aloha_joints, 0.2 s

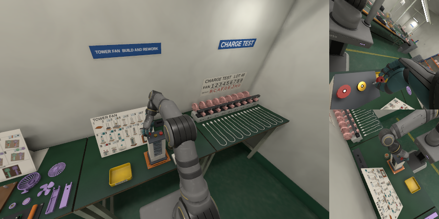R joints 0 31 -3 75 28 101 -134, 453 57 278, 0 0 -100, -65 76 0, 13, tips 13 26 104, 20 51 105, 5 53 105. Torso joints 569. Base. Camera 21 128 776, 75 -29 -60, -36 -93 0
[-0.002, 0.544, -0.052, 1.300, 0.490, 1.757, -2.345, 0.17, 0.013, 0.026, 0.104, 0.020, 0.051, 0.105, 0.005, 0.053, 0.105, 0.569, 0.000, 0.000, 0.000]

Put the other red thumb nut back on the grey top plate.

[-0.002, 0.546, -0.051, 1.330, 0.488, 1.730, -2.359, 0.01, 0.013, 0.038, 0.100, 0.019, 0.045, 0.103, 0.005, 0.046, 0.102, 0.569, 0.000, 0.000, 0.000]
